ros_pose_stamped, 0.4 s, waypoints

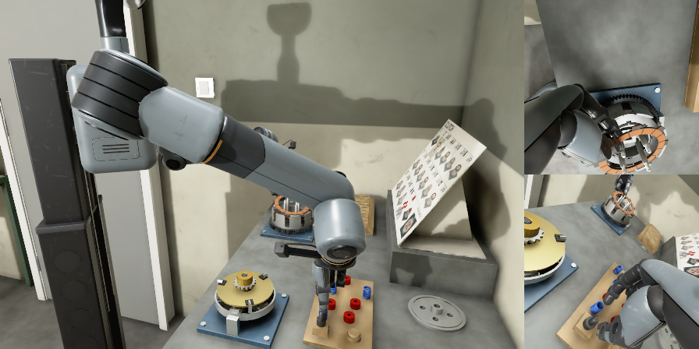R 438 -432 94, 0 0 -100, 40 92 0, 13, tips 17 26 124, 25 67 125, 6 43 75, -13 40 67. L 526 107 104, 5 -95 -32, 0 -32 95, 0, tips 16 -39 123, 24 -52 125, 6 -52 125, -14 -42 56. Base. Camera 194 -963 524, 22 93 -30, 97 -23 -1
right_pose: {position: {x: 0.4378, y: -0.4319, z: 0.0938}, orientation: {x: 0.204, y: 0.979, z: -0.001, w: 0.002}}
right_gripper: {position: 0.0128}
right_thumb: {thumb_x: 0.0169, thumb_y: 0.0257, thumb_z: 0.1237}
right_index: {index_x: 0.0253, index_y: 0.0667, index_z: 0.1251}
right_middle: {middle_x: 0.0056, middle_y: 0.0433, middle_z: 0.0746}
right_ring: {ring_x: -0.0131, ring_y: 0.0401, ring_z: 0.0669}
left_pose: {position: {x: 0.5259, y: 0.1071, z: 0.1036}, orientation: {x: 0.811, y: 0.015, z: 0.021, w: 0.584}}
left_gripper: {position: 0.0000}
left_thumb: {thumb_x: 0.0160, thumb_y: -0.0390, thumb_z: 0.1232}
left_index: {index_x: 0.0239, index_y: -0.0524, index_z: 0.1252}
left_middle: {middle_x: 0.0056, middle_y: -0.0523, middle_z: 0.1246}
left_ring: {ring_x: -0.0135, ring_y: -0.0423, ring_z: 0.0563}
base: {forward: 0.0000, left: 0.0000, turn_left: 0.000}

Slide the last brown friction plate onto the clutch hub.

right_pose: {position: {x: 0.4379, y: -0.4321, z: 0.0938}, orientation: {x: 0.204, y: 0.979, z: -0.001, w: 0.002}}
right_gripper: {position: 0.0129}
right_thumb: {thumb_x: 0.0172, thumb_y: 0.0258, thumb_z: 0.1235}
right_index: {index_x: 0.0258, index_y: 0.0668, index_z: 0.1251}
right_middle: {middle_x: 0.0056, middle_y: 0.0433, middle_z: 0.0747}
right_ring: {ring_x: -0.0131, ring_y: 0.0401, ring_z: 0.0672}
left_pose: {position: {x: 0.5259, y: 0.1066, z: 0.1004}, orientation: {x: 0.812, y: 0.015, z: 0.023, w: 0.583}}
left_gripper: {position: 0.0011}
left_thumb: {thumb_x: 0.0160, thumb_y: -0.0366, thumb_z: 0.1234}
left_index: {index_x: 0.0240, index_y: -0.0553, index_z: 0.1253}
left_middle: {middle_x: 0.0056, middle_y: -0.0551, middle_z: 0.1249}
left_ring: {ring_x: -0.0135, ring_y: -0.0413, ring_z: 0.0563}
